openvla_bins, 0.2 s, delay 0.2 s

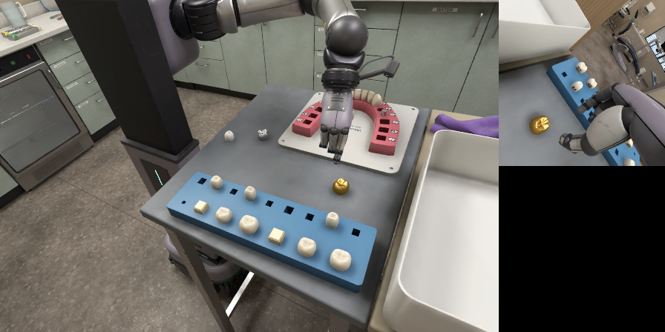R 170 -29 557, 13 73 67, -34 67 -66, 22, tips 12 15 105, 13 63 105, 5 37 62, -8 34 55. Base. Camera 477, -13 -73 -67

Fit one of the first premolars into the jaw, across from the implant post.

122 157 117 129 133 133 70 128 128 128 128 128 128 128 128 128 128 128 128 128 128 128
